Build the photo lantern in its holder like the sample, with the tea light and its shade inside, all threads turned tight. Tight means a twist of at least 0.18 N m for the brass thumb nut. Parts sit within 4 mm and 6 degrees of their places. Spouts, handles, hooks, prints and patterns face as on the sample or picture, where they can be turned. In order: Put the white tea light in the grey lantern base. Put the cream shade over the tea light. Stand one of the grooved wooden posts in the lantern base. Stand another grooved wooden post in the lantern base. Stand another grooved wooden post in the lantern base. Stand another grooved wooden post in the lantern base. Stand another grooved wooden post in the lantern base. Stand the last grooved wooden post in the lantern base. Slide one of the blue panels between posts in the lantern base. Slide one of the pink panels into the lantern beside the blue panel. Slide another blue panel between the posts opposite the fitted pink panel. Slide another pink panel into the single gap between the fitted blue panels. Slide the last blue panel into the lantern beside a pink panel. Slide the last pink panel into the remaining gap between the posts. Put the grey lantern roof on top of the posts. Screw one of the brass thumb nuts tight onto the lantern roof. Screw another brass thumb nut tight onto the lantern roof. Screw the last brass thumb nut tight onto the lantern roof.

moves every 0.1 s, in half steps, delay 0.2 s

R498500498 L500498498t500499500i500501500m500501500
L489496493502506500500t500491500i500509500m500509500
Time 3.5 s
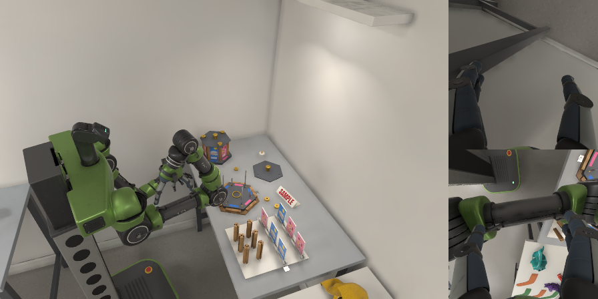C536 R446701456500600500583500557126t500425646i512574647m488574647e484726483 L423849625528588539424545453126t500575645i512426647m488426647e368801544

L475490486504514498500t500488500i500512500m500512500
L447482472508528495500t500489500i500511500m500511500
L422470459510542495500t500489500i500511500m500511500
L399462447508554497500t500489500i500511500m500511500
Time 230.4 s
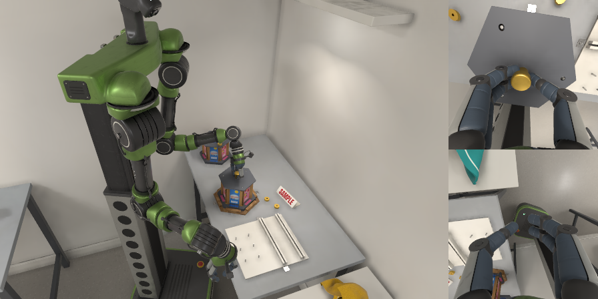C536 R494736392489599497406489467016t500483645i512516646m488516647e422702444 L514745532499600506536506407011t500514644i512486646m488487645e422701544

L498508500
hold
L498502500
hold
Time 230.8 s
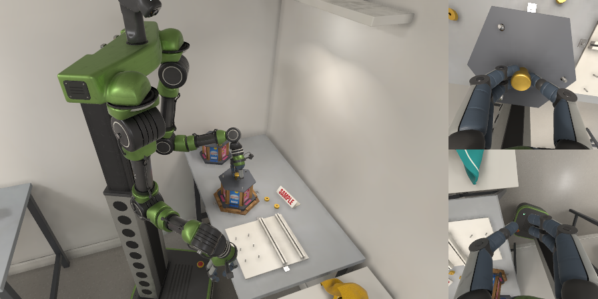C536 R494736392489599497406489467016t500483645i512516646m488516647e422702444 L514747532499600506536506407011t500514644i512486646m488487645e422701544

hold
Lt500491497i500509496m500508497
Lt500501500i500501500m500501500
Lt500501500i500499500m500499500
Lt500502500i500497500m500497500
Lt500503500i500496500m500496500
Lt500509500i500491500m500490500
Lt500513501i500488500m500487500
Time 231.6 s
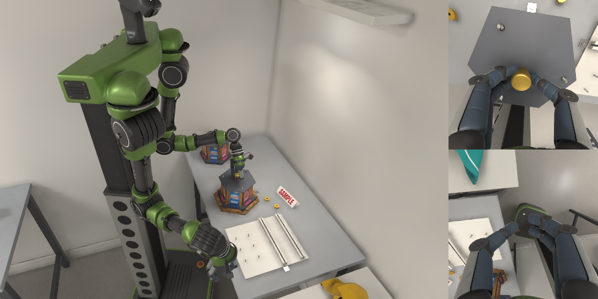C536 R494736392489599497406489467016t500483645i512516646m488516647e422702444 L514747532499600506536506407017t500517644i512483646m488484646e422701544

Lt500510501i500491500
Lm500494501
hold
hold
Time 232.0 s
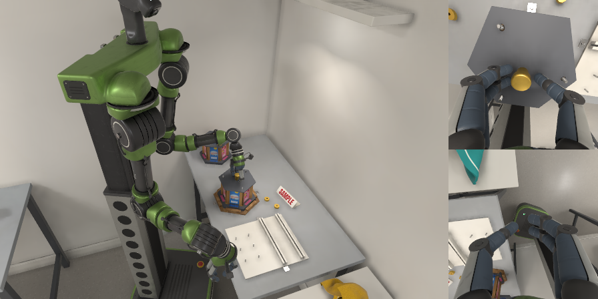C536 R494736392489599497406489467016t500483645i512516646m488516647e422702444 L514747532499600506536506407039t500529645i512472646m488472646e422701544

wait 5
L498494500
L498488500
L498472502
L500454502
L512440501t500498500i500501500m500502499
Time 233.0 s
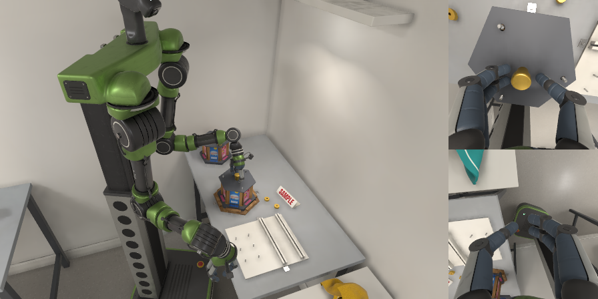C536 R494736392489599497406489467016t500483645i512516646m488516647e422702444 L514746532499600506536506407041t500529645i512471646m488471647e422701544

L530436497498502500500t500492498i500506499m500507498
L562450495498506500500t500497500i500502500m500503500
L596476492498510500500t500492498i500507499m500507499
L620510492496512500500t500504501i500498501m500498501
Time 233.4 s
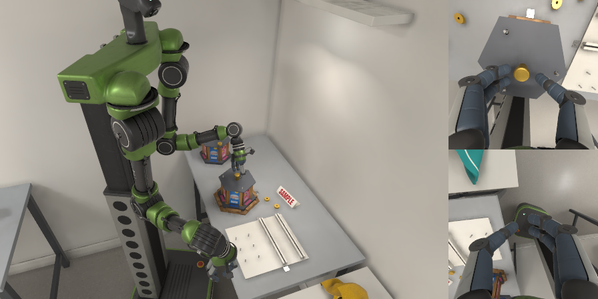C536 R494736392489599497406489467016t500483645i512516646m488516647e422702444 L517736532500600505536505407034t500525644i512474646m488474646e429702544

L630538491496514500500t500504501
L620566492496514498500
L602590493496514498500
L580612493496514498500
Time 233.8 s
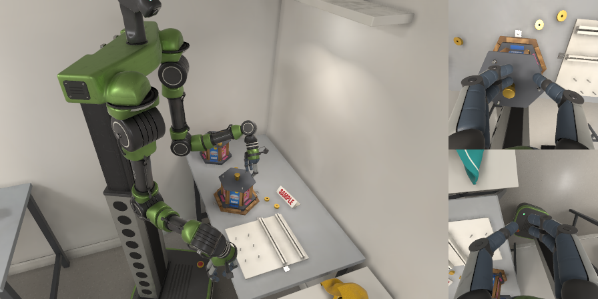C536 R494736392489599497406489467016t500483645i512516646m488516647e422702444 L537739530499600503529504404036t500527645i512474647m488474646e451703545

L564628496496514498500
L550630498496512498500
L540622499498512498500
L528596498498508498500
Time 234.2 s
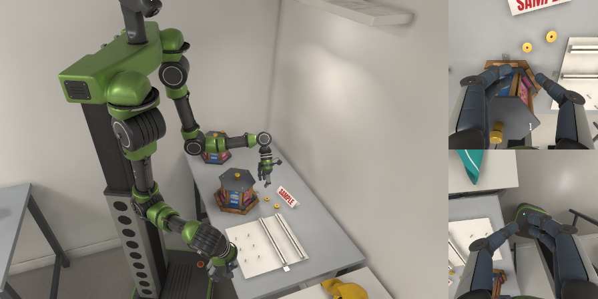C536 R494736392489599497406489467016t500483645i512516646m488516647e422702444 L551758529499600501521501402038t500528645i512473647m488474647e463701545

L518564498
L506532499
L502512500500502498500
hold
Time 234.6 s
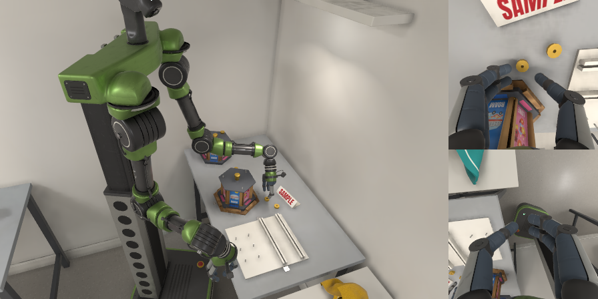C536 R494736392489599497406489467016t500483645i512516646m488516647e422702444 L557773528499600500516500401038t500528645i512473647m488473647e470699545

L498500500
hold
hold
hold
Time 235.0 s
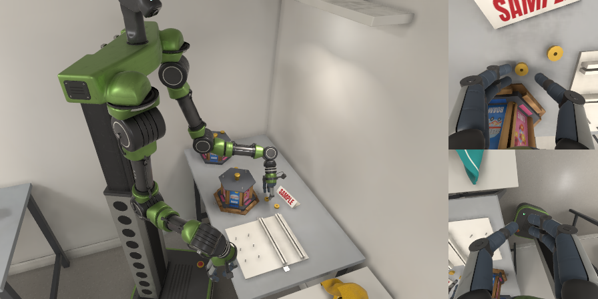C536 R494736392489599497406489467016t500483645i512516646m488516647e422702444 L557775528500600500515500401038t500528645i512473647m488473647e470699545

hold
L496508500
L494520501
L494534501500498498500
L494540501t500496500i500504500m500504500
L496536500t500489500i500512500m500512500
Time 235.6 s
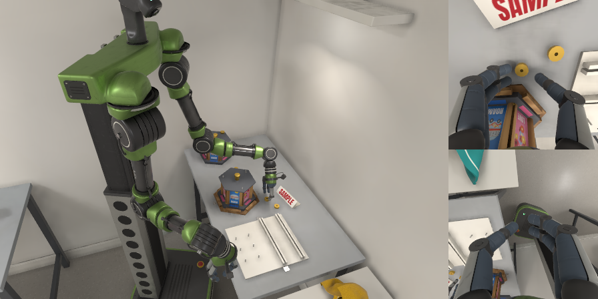C536 R494736392489599497406489467016t500483645i512516646m488516647e422702444 L557777528500600500516500401038t500528645i512473647m488473647e470699545

L496524500500500500500t500489500i500512500m500512500
L498512500t500498499i500502499m500502499
Lt500495498i500504498m500504498
Lt500488495i500508496m500509496
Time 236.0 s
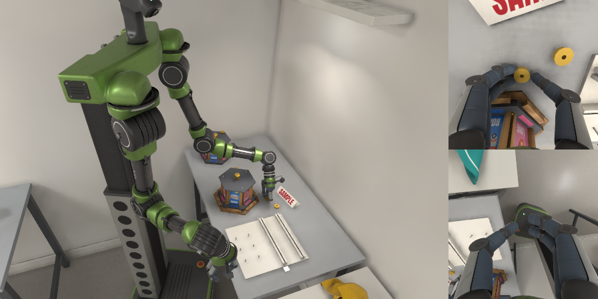C536 R494736392489599497406489467016t500483645i512516646m488516647e422702444 L556782528500600500516500401021t500520646i512482647m488482647e471699545

Lt500484494i500512496m500512496
hold
Lt500489496i500509497m500511497
Lt500492497i500507498m500509497
